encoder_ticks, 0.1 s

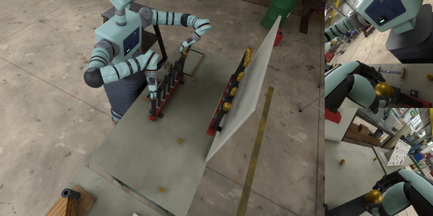R joints 100 80 -77 122 130 -138 172, 447 -303 254, 0 0 -100, 49 -87 0, 25, tips 13 20 104, 21 58 105, 6 58 105. L joints 79 50 -43 89 163 -123 -21, 447 118 253, 0 0 -100, 59 81 0, 25, tips 13 -20 104, 21 -57 105, 5 -58 105. Torso joints 264. Base. Camera 744 -801 1015, -23 49 -84, 88 48 4
3190,2963,1169,3441,3523,482,4005,25,13,20,104,21,58,105,6,58,105,2949,2612,1556,3058,3898,652,1814,25,13,-20,104,21,-57,105,5,-58,105,264,0,0,2048

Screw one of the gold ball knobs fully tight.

3195,2964,1167,3441,3527,479,4007,10,16,35,101,19,49,103,5,51,103,2951,2612,1556,3059,3901,651,1815,10,13,-35,100,20,-49,104,5,-50,103,265,0,0,2048
